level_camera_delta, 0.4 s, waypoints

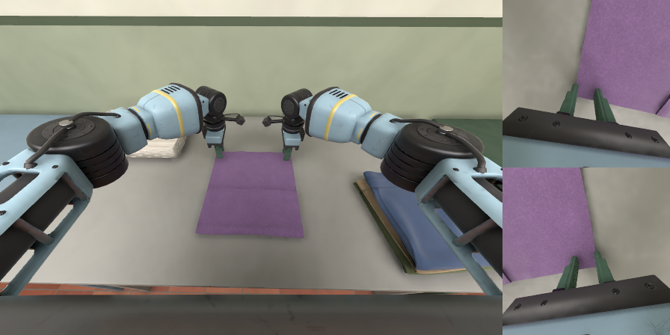R 135 464 457, 0 100 0, 2 0 100, 30. L -118 458 462, 0 100 1, -2 1 -100, 29. Base. Head 0 50. Camera 481, 0 77 64, 100 0 0

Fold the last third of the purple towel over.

R500505500 L501506500 B500500500
